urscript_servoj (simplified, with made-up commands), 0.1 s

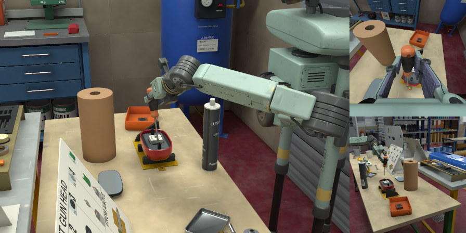R joints -87 108 69 126 29 49 43, 611 -85 248, 22 -80 -56, -97 -26 -1, 30. Torso joints 621. Base. Camera 805 1086 690, -20 -90 -39, -98 21 1
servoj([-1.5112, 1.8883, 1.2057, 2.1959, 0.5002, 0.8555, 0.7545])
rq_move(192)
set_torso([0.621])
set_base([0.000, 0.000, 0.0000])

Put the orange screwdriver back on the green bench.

servoj([-1.5318, 1.9478, 1.2104, 2.1865, 0.6088, 0.9091, 0.6449])
rq_move(255)
set_base([0.000, 0.000, -0.0001])
